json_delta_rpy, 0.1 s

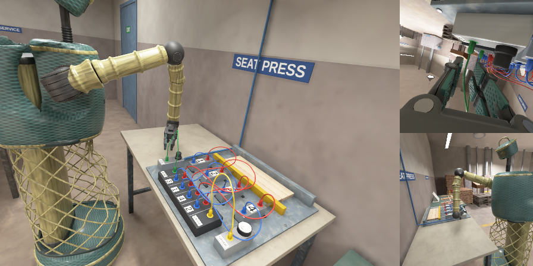R 551 -188 127, -25 -94 -23, 97 -26 0, 24. Base. Camera 369 -1215 649, 31 87 -38, 95 -29 12

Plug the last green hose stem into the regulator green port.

{"arm": {"position": {"x": 4.0, "y": 15.4, "z": 13.5}, "rotation": {"roll": 1.6, "pitch": -0.7, "yaw": 0.0}, "grip": 0.37}}
